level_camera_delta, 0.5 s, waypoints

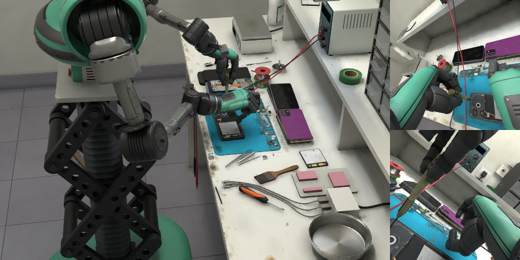R 161 1073 1592, 58 79 19, 75 -62 25, 15, tips 17 26 106, 17 68 108, 7 44 74, -10 40 66, -21 39 59. L 86 1002 1670, 2 100 -1, -77 1 -63, 6, tips 15 -36 125, 24 -57 125, 6 -58 125, -10 -42 60, -22 -41 54. Base. Camera 1888, -1 58 81, 100 1 0

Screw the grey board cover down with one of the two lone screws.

R500500500500500500501t500499500i500500500m500500500r500500500l500500500 L500502500500500500494t500496499i499502499m500501499r500500500l500500500 B500500500
